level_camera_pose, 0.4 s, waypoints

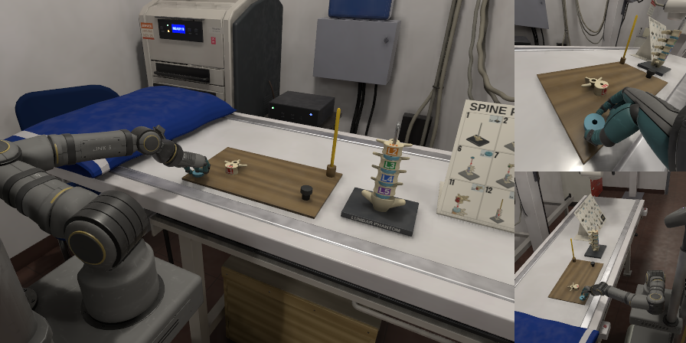R -172 490 912, -1 83 56, 100 1 1, 19, tips 13 17 104, 13 59 105, 6 37 59. Base. Camera 515, 0 47 88, 100 -1 0
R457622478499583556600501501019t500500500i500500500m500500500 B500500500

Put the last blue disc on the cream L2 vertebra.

R470611473502583556600500495004t500505499i500497499m500500496
